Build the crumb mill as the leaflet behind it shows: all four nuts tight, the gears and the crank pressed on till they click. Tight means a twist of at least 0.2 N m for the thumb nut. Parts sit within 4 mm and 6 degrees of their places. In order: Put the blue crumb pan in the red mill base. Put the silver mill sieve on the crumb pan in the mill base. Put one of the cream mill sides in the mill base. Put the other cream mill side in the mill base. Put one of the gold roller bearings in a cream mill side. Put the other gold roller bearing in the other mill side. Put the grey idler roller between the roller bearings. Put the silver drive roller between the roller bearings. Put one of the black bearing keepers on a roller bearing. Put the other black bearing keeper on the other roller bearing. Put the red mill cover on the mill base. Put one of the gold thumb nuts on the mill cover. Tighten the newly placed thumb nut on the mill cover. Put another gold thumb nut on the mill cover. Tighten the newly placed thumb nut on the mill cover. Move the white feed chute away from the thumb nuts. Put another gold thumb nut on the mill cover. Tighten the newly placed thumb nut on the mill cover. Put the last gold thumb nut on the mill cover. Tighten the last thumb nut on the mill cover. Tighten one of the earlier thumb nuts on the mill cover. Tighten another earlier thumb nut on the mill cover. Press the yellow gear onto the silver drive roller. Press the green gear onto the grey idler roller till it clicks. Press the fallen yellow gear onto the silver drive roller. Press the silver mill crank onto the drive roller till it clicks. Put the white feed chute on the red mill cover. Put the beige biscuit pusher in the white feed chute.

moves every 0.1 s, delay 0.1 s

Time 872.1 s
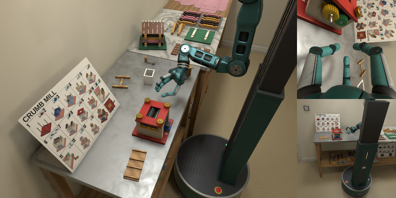C543 R513682468423552462439461569037t500473652i524514652m477513652e605649470

R482490538502517491500t500505498i494496498m507496497
R484491538501517492500t500500501i500500501m501500500
R486492538501517492500t500504499i495497498m505497498
R487493539501517492500t500498501i502501501m497502502
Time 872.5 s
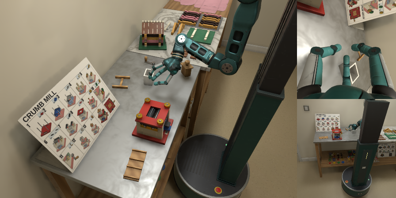C543 R507679483423561480452466581032t500475652i521512651m480511651e597650474

R489494539501517492500
R491496539501517492500
R492497540500517493500
R494498541500517493500
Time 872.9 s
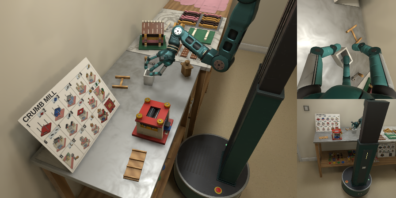C543 R503677501429570500470470591035t500474652i522513652m478513652e590649480

R496500541500517493500
R497502540499517493500
R499503540499517493500
R501505541499518493500
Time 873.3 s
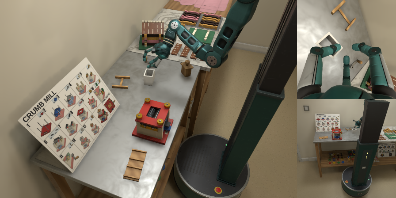C543 R502678520439578516491473596035t500474652i522513652m478513652e583648486

R502507541499518493500
R504508541498517493500
R506510539498516494500
R507511536499515494500
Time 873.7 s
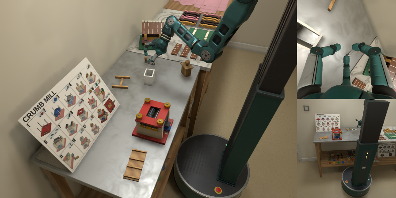C543 R503682538453584527514476596035t500474652i522513652m478513652e578645493

R507512531499514494500
R507512526499512495500
R507513521499509496500
R505513516499507497500
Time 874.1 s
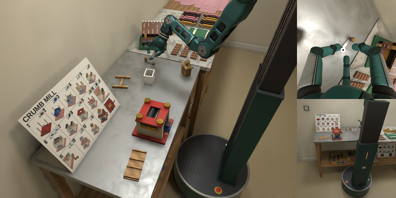C543 R507688550465588533528477593035t500474652i522513652m478513652e576643498

R504512511499505498500
R503510505500503499500
R501505502
hold
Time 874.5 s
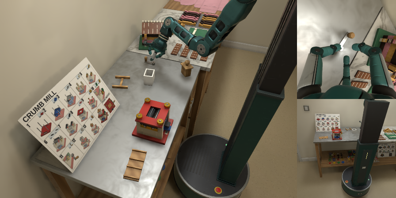C543 R508692553468588534533476591035t500474652i522513652m478513652e575643500

hold
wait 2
R500508499500501500500
R500516499500502501500
R501519499
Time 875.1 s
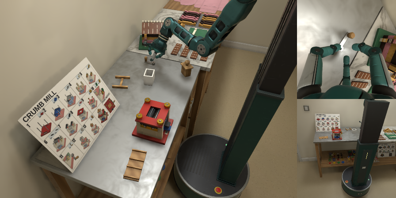C543 R508694553469588535534476591035t500474652i522513652m478513652e576643499

R500517500
R500514500
R500510500500500500500
R500506500
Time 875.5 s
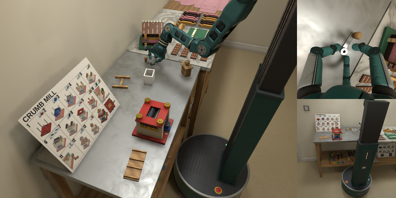C543 R508702553468588535535477591035t500474652i522513652m478513652e576643499

R500502500
hold
Rt500501501i499499501m502499500
Rt500504501i497498501m504498500
Ri496498500
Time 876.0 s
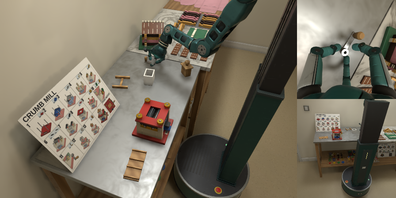C543 R508702553468588535535477591033t500475652i522513652m479512652e576643499

Rt500505500i495497500m504498500
Rt500505500i495497500m504498500
Rt500505500i496497500m504498500
Rt500499500i495497500m500500499
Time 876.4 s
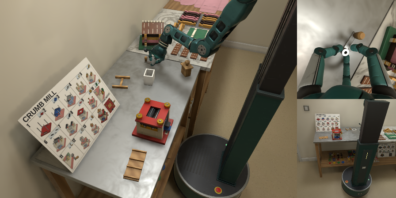C543 R508702553468588535535477591023t500481653i517510653m482510653e576643499

Ri495497500
Ri495497500
Ri495497500
Rt500501500i498499499
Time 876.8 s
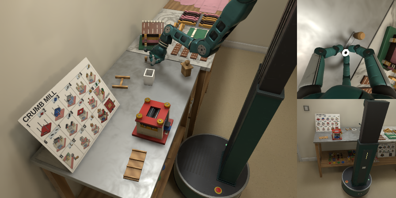C543 R508702553468588535535477591020t500480652i512507653m482511652e576643499

Rt500507497i491495494m508495496
Rt500514494i484491489m516491492
Rt500517491i480489486m521488488
Rt500516492
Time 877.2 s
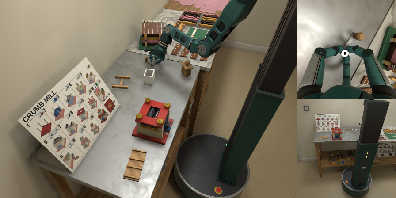C543 R508702553468588535535477591015t500483652i508505651m483510651e576643499

Rt500510495i489494493m513492493
R500499500
R500498500m513492493
R500495500m513492493
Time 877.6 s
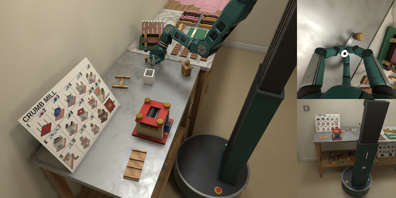C543 R508702553468588535535477591014t500482651i508505651m484510651e576643499

R500489500
R500482500
R500473499m513491493
R499468497499501499500t500512494i487493492m515490492
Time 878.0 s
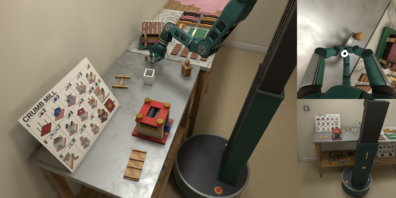C543 R508696553468588535535477591014t500482651i508505651m484510651e576643499

R496469490498503497500t500514493i485491490m517489490
R493473481496506495500t500516492i483490489m519487489
R491476472493509494500m519487489
R490478466491511494500i484491489m518487489
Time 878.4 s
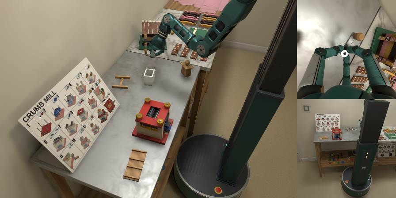C543 R506682545477592531541480589014t500483651i508504651m484509651e572642498

R490480462490512495500m518487489
R491482460489513496500m518487489
R493485460487513496500m518487489
R494488461486512497500m518487488
